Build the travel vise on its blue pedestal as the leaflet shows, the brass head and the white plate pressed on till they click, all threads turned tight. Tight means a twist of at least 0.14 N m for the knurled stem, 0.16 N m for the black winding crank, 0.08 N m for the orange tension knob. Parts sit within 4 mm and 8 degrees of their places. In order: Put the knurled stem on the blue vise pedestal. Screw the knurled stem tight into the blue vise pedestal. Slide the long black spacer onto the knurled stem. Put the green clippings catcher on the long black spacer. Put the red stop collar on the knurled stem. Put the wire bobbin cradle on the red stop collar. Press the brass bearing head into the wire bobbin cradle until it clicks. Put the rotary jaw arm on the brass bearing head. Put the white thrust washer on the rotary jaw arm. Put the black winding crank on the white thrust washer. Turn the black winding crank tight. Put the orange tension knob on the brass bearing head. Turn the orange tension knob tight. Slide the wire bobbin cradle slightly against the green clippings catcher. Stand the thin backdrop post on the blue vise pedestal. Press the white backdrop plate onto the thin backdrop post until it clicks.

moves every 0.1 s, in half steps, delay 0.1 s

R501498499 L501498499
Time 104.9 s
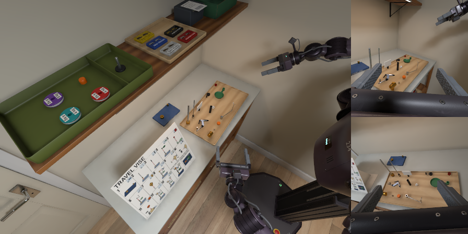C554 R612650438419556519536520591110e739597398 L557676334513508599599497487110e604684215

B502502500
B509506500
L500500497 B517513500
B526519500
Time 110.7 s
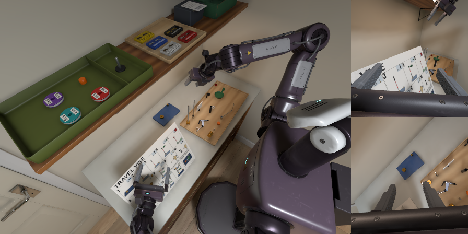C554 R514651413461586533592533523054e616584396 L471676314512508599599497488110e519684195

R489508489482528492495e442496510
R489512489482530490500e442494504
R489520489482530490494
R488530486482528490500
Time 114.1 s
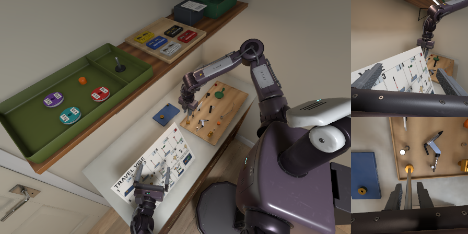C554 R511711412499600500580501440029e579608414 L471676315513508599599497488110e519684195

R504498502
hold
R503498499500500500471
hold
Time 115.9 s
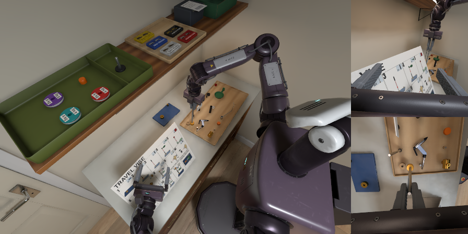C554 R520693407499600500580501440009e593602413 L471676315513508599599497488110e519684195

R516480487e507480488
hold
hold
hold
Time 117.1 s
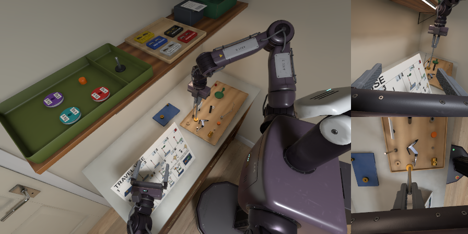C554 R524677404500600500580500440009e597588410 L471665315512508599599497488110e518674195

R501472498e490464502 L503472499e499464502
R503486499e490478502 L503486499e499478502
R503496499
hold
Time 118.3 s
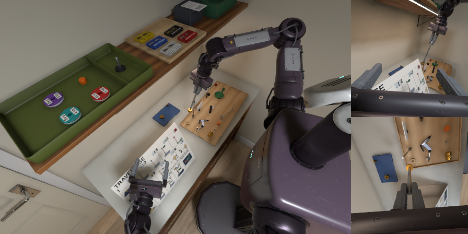C554 R522668416479598503568517429009e609589415 L471659315513508599599497488110e519667195

R494484556503522529500
R494482556503522529500
R494482556503522529500
R492482555503520529500
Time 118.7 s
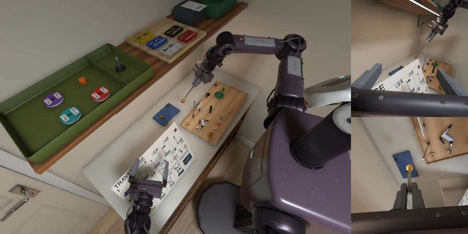C554 R520665429458590510549532419009e621607418 L471659315513508599599497488110e519667195

R493482553503520529500e505628498
R495482554503522529500e512602488
R497482555505522530500e521572481
R498480556505522530500e519552480
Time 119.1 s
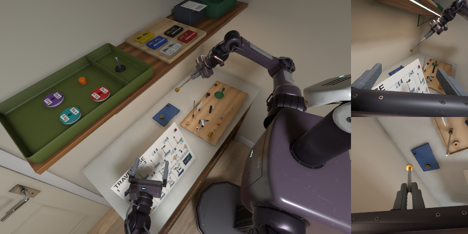C554 R518662442441578520527543414009e624634417 L471659315513508599599497488110e519667195

R498478558502522531500e517548479
R496478557502520531500
R496480557505520530500
R496478557505522530500e497556475
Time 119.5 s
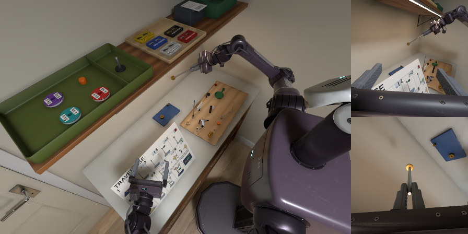C554 R516658455429563532502548412009e628646412 L471659315513508599599497488110e519667195

R498480556502522531500e494556474
R499480554502522531500
R504484552501522529500
R507488551499522528500
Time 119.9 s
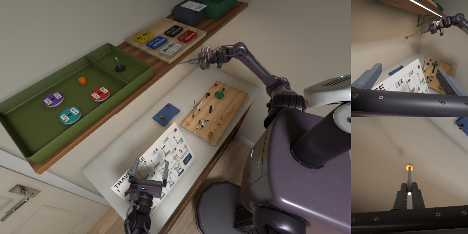C554 R516655469424545546476547415009e627658406 L471659315513508599599497488110e519667195

R510492550498524530500
R513498547495524528500
R518506544493524527500
R522510542491524527500
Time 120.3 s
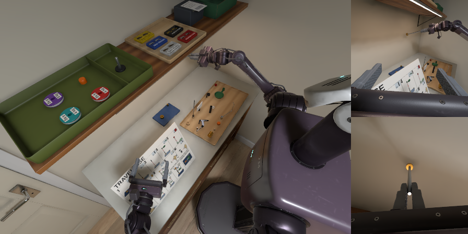C554 R518654481425531559452536420009e626667401 L471659315513508599599497488110e519667195

R526516537487524525500
R530520532486524524500
R535528530484524522500
R539534527481522520500
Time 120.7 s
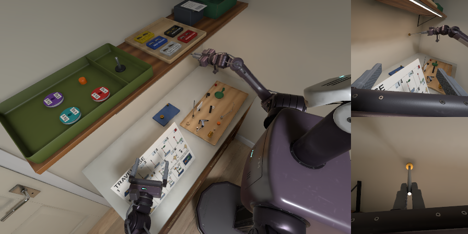C554 R524659489433525569432517428009e623674395 L471659315512508599599497488110e519667195

R538538523479522519500
R541540521479522519500
R542540520479522519500
R541542517479522519500e490516483
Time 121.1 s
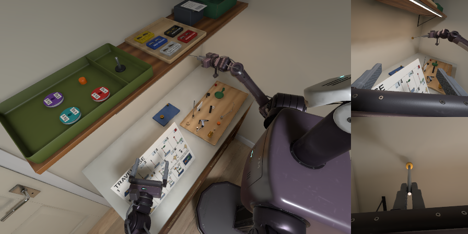C554 R533669495441529576420495440009e621679390 L471659315513508599599497488110e519667195

R539542516477522519500
R535540515478522517500
R529540508478522517500
R523540503476520516500
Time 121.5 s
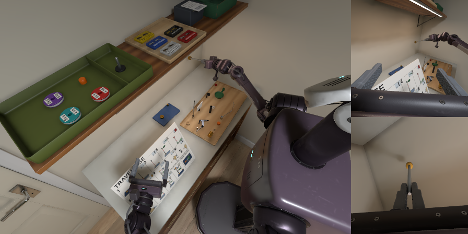C554 R541679499451536579413475458009e618683386 L471659315512508599599497488110e519667195

R509536493475520513500
R497534481473520508500
R479530467472520505500
R459524453471518501500
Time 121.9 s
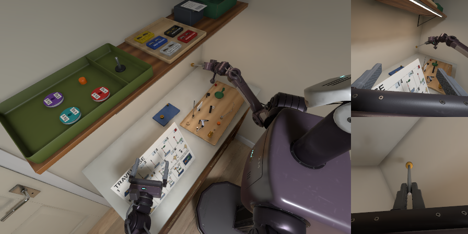C554 R541688498460549577410461479009e612686384 L471659315512508599599497488110e519667195

R441518439471514497500
R431514428469512496500
R425510425470510494500
R423508425471510492500
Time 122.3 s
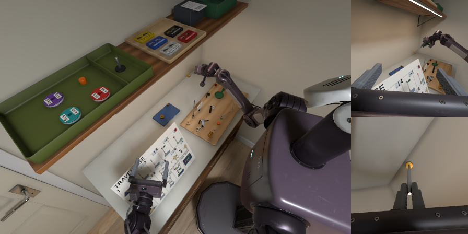C554 R528693484471568567408461500009e601688384 L471659315512508599599497488110e519667195

R424510423471510492500
R424510423470510494500
R424508423470510494500
R424508423471510492500
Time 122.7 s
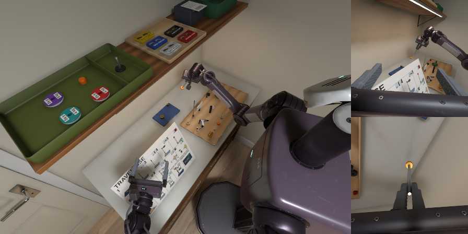C554 R510696467481584550406469516009e586686386 L471659315512508599599497488110e519667195

R424510423471510492500
R424508423470512494500
R424506423470512494500
R424506423470510494500
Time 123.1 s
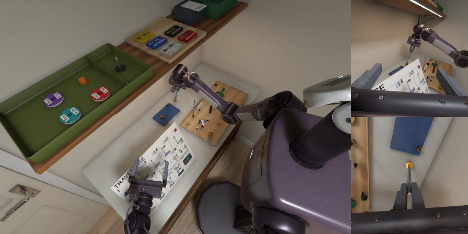C554 R493698450491595530407481531009e569680385 L471659315512508599599497488110e519667195

R426506423471510492500
R429506427472510495500
R435504434473508497500
R448504443476506496500
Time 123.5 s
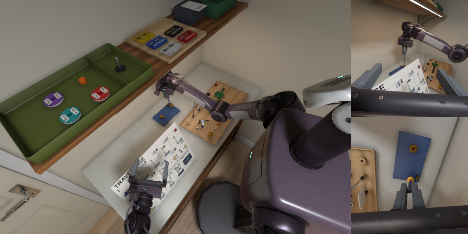C554 R476700434499600509409495541009e553671383 L471659315512508599599497488110e519667195

R471502466486504498500
R494500489
hold
hold
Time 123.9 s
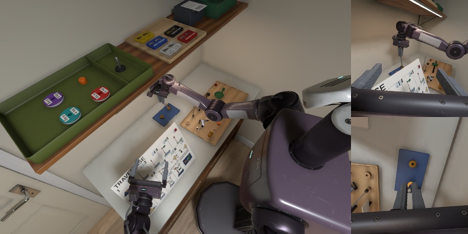C554 R470701428501600501410500544009e546665381 L470659314512508599599497488110e519667195

R503498497496512505500
R503496493494526508500
R504492491494532510500
R506492492493532512500
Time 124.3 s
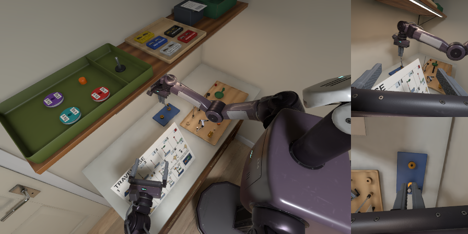C554 R470700427496600499416497555009e547667380 L471659315513508599599497488110e519667195

R505490493493532512500
R505490493494534510500
R505490493494536510500
R505490493495534511500
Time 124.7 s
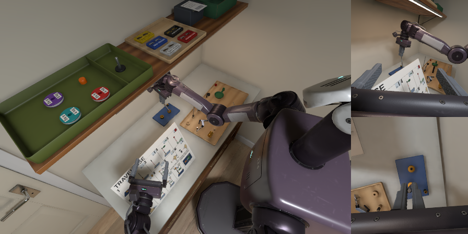C554 R471699425487599496434494575009e548670377 L471659314513508599599497488110e519667195

R505490493495534511500
R505488493495534511500
R505488493495534511500
R503488493494534510500
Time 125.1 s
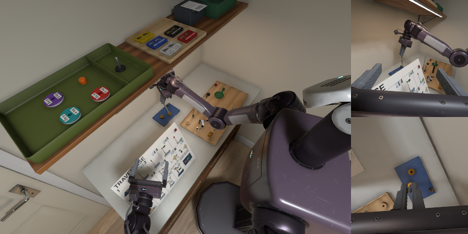C554 R471697424477597497456493590009e550674374 L471659314513508599599497488110e519667195

R504490495494534510500e503512482
R504490495495534511500e506514481
R505490493495534511500
R504488495495534511500
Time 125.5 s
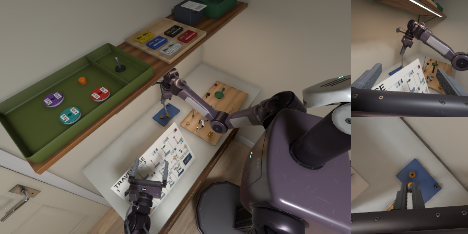C554 R471695422469595499482495598009e552677370 L471659314513508599599497488110e519667195

R506490496495534511500
R506490496495532511500
R506492496494530510500
R504490495494526508500
